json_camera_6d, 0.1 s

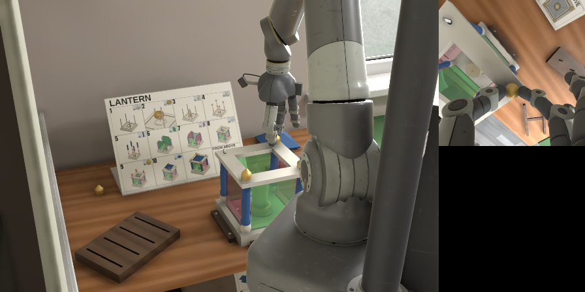R 147 -30 1395, 1 90 44, 38 -41 83, 18, tips 0 -21 175, 30 94 176, 0 20 177, -30 103 173. Base. Camera 793, -1 -90 -44
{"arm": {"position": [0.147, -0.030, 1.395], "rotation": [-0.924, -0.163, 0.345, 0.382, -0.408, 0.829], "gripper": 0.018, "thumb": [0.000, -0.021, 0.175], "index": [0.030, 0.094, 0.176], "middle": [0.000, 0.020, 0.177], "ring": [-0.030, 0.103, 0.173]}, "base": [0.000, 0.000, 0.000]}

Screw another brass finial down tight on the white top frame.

{"arm": {"position": [0.147, -0.030, 1.395], "rotation": [-0.664, -0.326, 0.673, 0.747, -0.296, 0.595], "gripper": 0.003, "thumb": [0.000, -0.010, 0.171], "index": [0.030, 0.094, 0.176], "middle": [0.000, 0.001, 0.170], "ring": [-0.030, 0.108, 0.170]}, "base": [0.000, 0.000, 0.000]}
